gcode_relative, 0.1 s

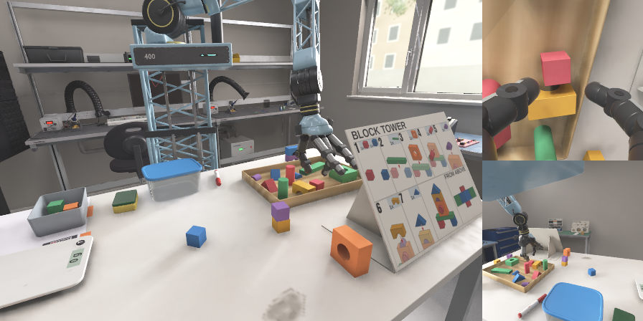R 434 460 88, 19 9 -98, 91 35 21, 47, tips 0 -36 176, 30 125 156, 0 34 178, -30 121 160. Camera 1123 102 376, -93 15 -32, 17 99 -4

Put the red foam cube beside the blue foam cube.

G91 G1 X-1.0 Y2.5 Z-0.9 A-0.1 B-0.2 C0.8 S47.0
